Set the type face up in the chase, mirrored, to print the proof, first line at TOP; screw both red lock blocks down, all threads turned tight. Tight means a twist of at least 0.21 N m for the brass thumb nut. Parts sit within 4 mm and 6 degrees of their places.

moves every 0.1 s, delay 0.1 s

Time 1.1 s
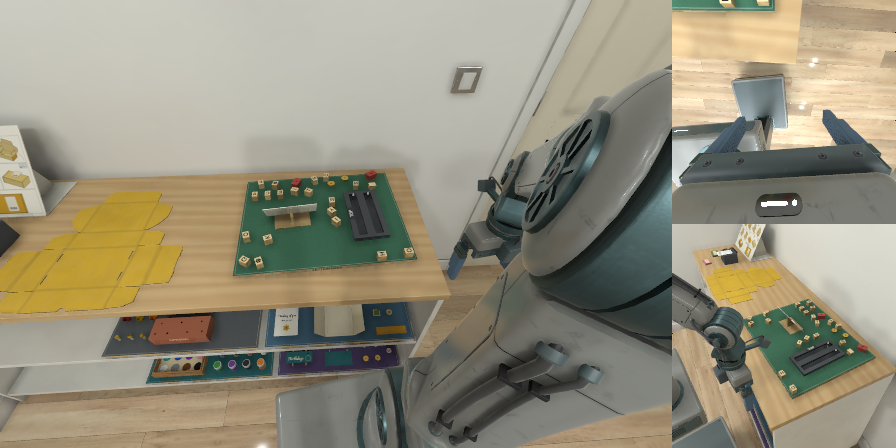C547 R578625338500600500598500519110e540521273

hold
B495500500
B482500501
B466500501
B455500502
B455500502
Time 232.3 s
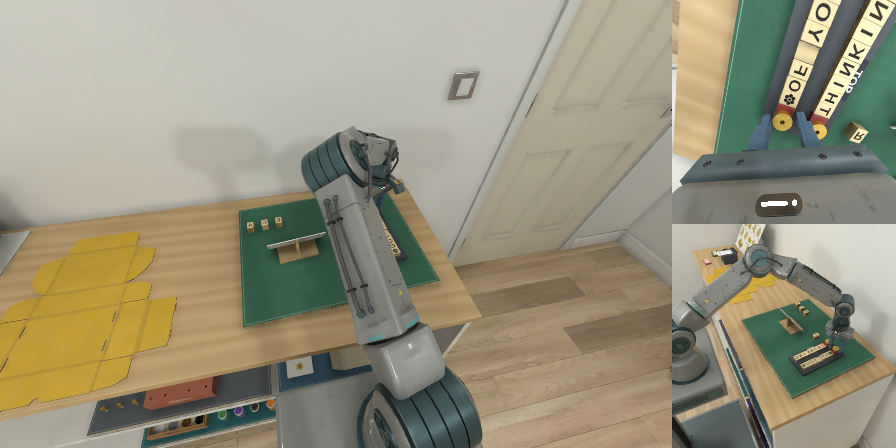C547 R537670428500600500438500421036e508571354

R500500500500445500500e512493500
R500499500500444500500
R500500500500444500500
R501499500500444500500
R501500500500445499500
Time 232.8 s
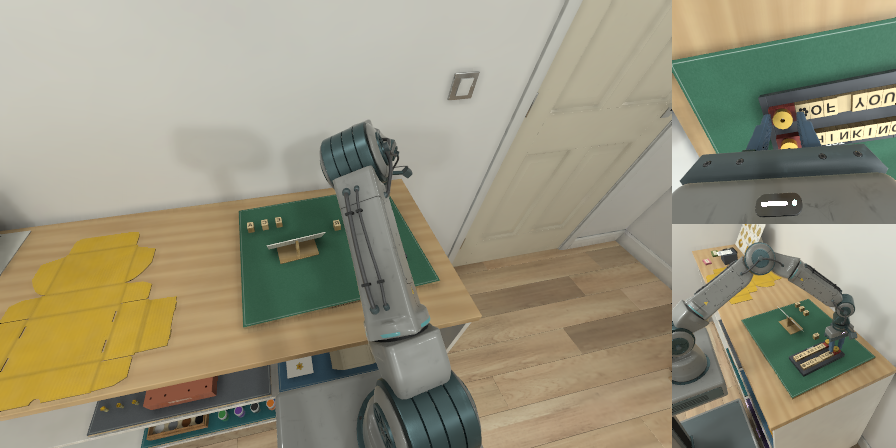C547 R537670428500600500537500407036e516567354

R500500500500445499500
R499500500500444500500
R500500500499444500500
R500499500500445500500
R500500500500445500500
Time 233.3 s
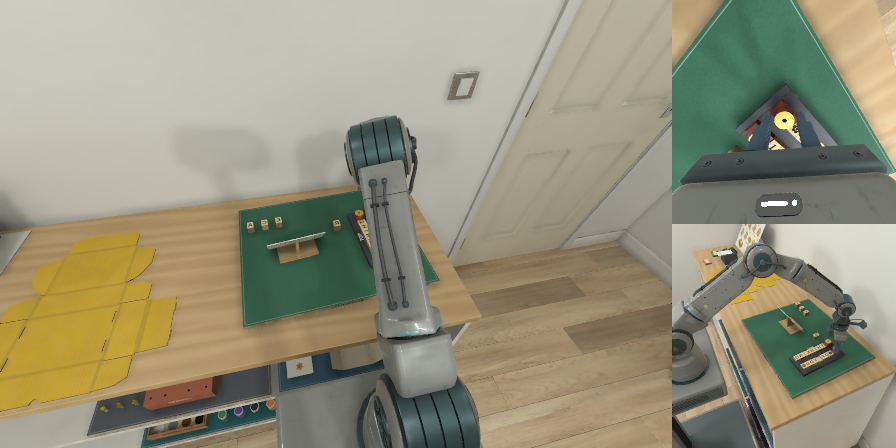C547 R537670428500600500599500485036e525564353

R500500500500444500500
R500500500500444500500e514498500
R500500500500445500500
R500500500500445499500
R501500500500444499500
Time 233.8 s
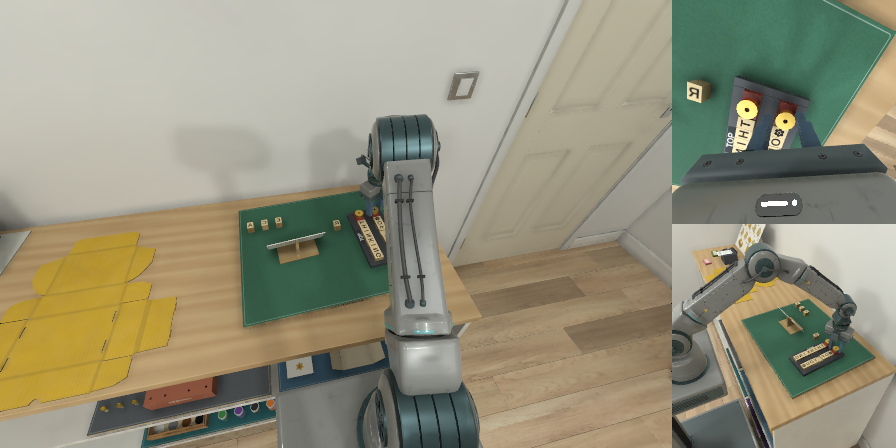C547 R537670428500600500563500578036e534563353

R500499500500444500500
R500499500500445500500
R500500500500445500500
R500501500499448500500
R500500500500467500500
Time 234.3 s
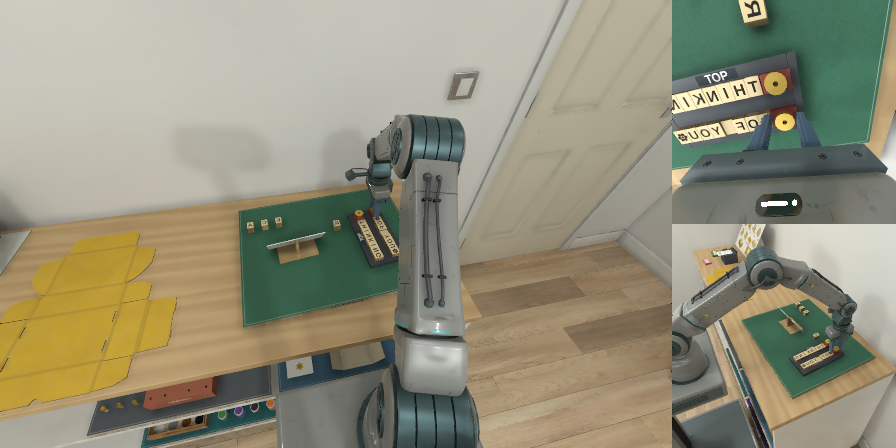C547 R537670428500600500465500594036e544563353

hold
hold
hold
R500500500500523500488
R500500500500546500500
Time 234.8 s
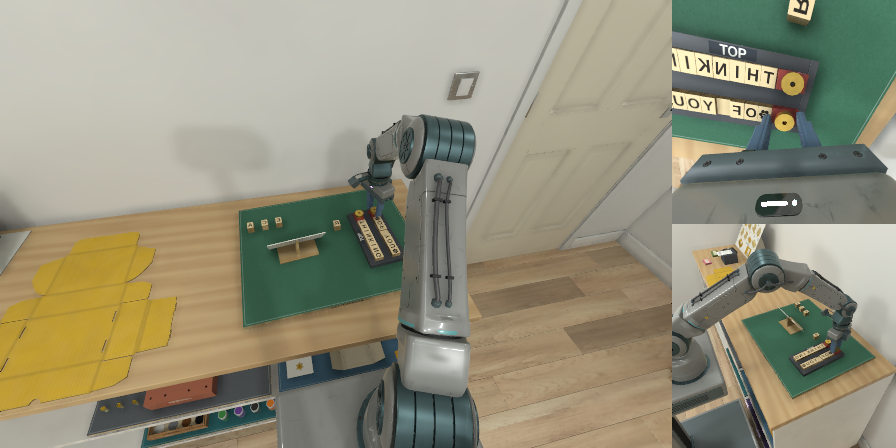C547 R537670427499600500451500587035e544563353

R500500499500555500500
R500500499500556500500
R500500499500556500495
R500500498500557500500
R500500498500557500500e479501500
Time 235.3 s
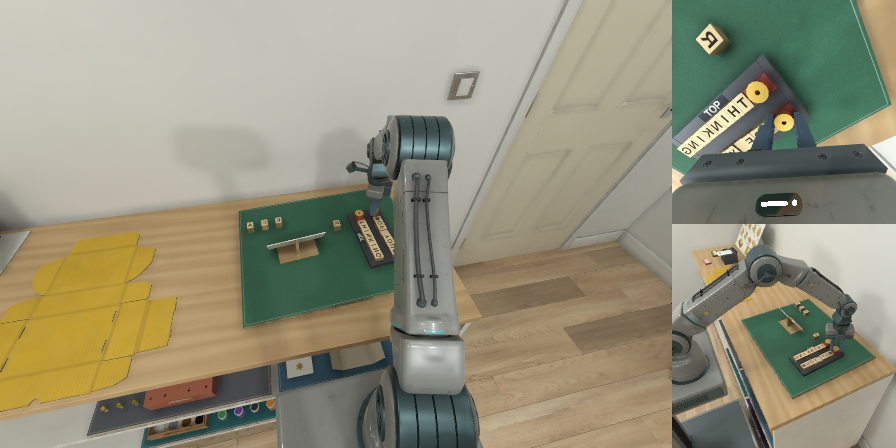C547 R537670428500600501549499587027e534563353

R500500498499556501500
R500500498499556501500
R499500497500556500500
R499500497500556500500
R499500497499556501500
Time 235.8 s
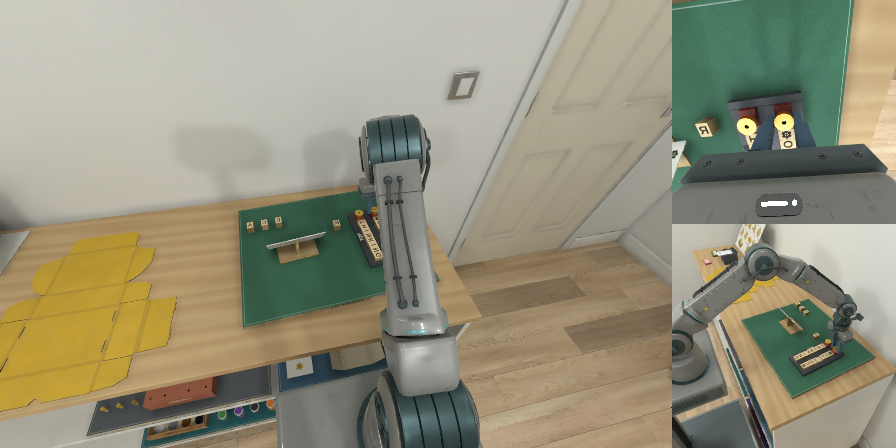C547 R537670428500600501600500502027e525564353

R499500498499556501500
R500500500500556500500
R500500500500556500500e479508501
R500500500500556500500
R500500499500556500500
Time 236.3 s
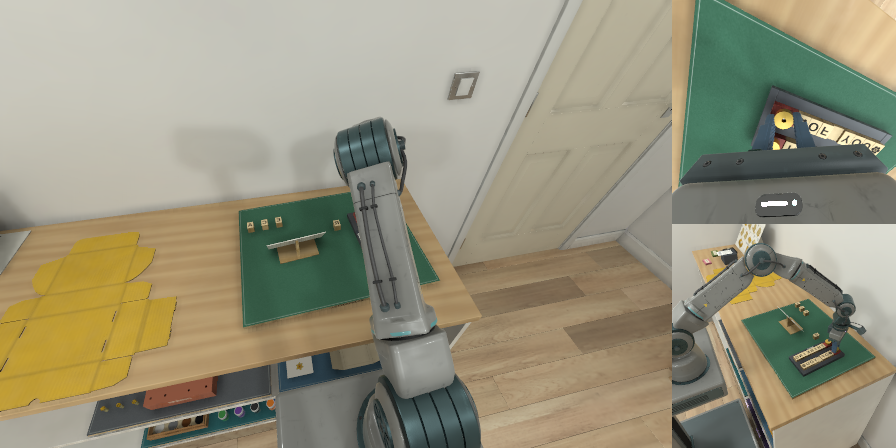C547 R537670428500600500552500414025e515567354

R500500499500556500500
R500500499500555500500
R500500498500555500500
R500500498500556500500
R500500497499556500500
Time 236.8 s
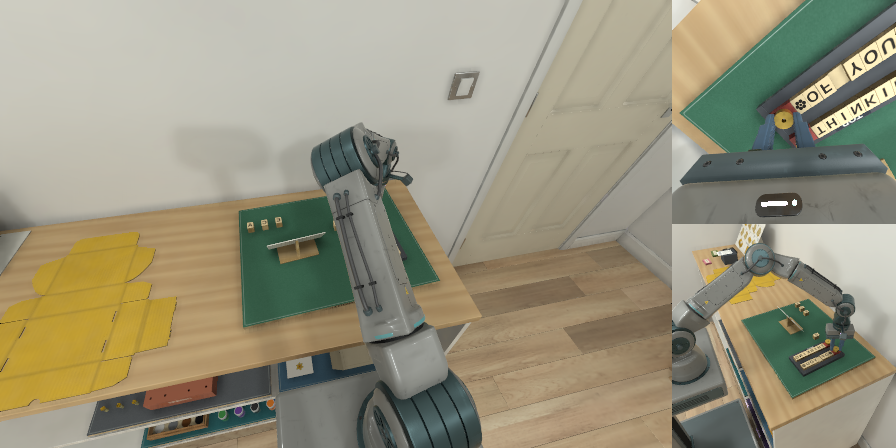C547 R537670428500600501452501412025e507572354

R500500497499556500500
R500500497499553500500
R500500497499540500500
R499500496499527500500e491507500
R499500496499520500500
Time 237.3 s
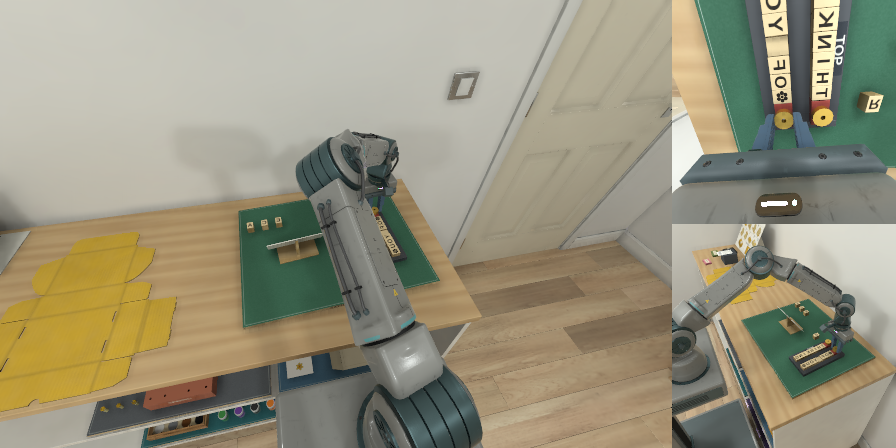C547 R537670428500600500402500482025e502577354

R499500496499518500500
R499500496499518500500
R499500496499517501510
R499500497499511501500
R500500498
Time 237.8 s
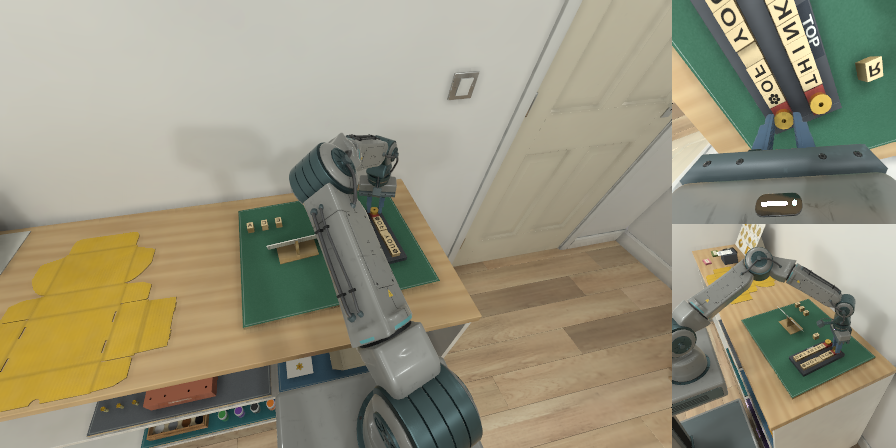C547 R537670428500600500401500515035e500578354

hold
R500500500499496500500
R500500500500476500500
R500500500500456500500
R501500499500446500500
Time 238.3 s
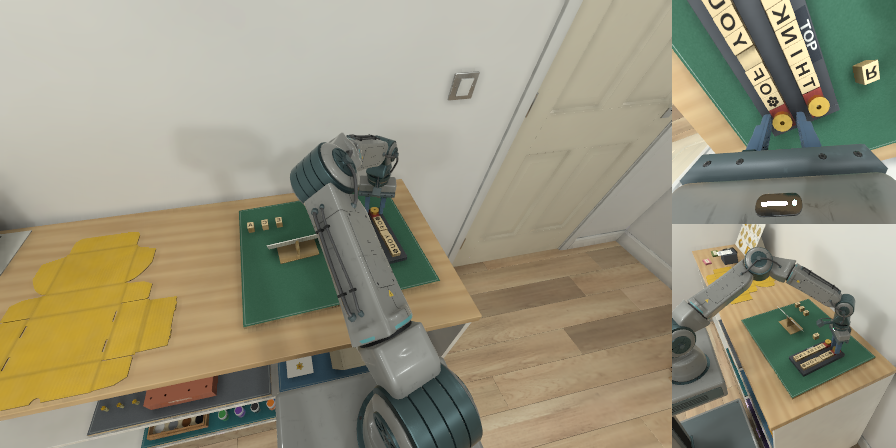C547 R537670427500600500400500492035e502576354

R500500500500444500500e510491499
R500500500500444500500
R500500500500444500500
R501499500500445500500
R500499500500445500500
